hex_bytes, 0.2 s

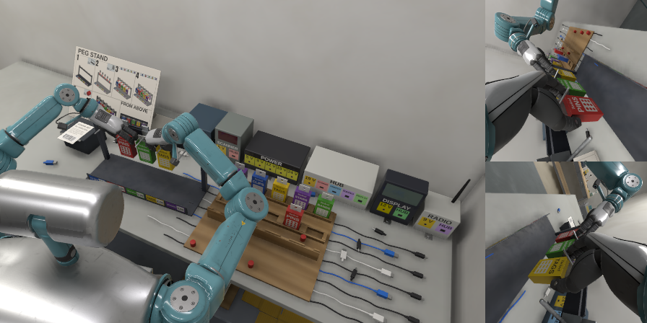R -225 770 831, 8 91 40, -94 -6 33, 52, tips 16 13 124, 21 80 126, 4 80 125. L -370 771 886, 21 91 35, -92 6 39, 52, tips 15 -13 124, 21 -80 126, 4 -80 125. Base. Camera 948, 3 70 72, 100 -5 0

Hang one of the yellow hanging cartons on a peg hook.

8008008008008008006C27FE7F18008008008008008008008008008008008008006AA8008008008077E5800800800800800800800
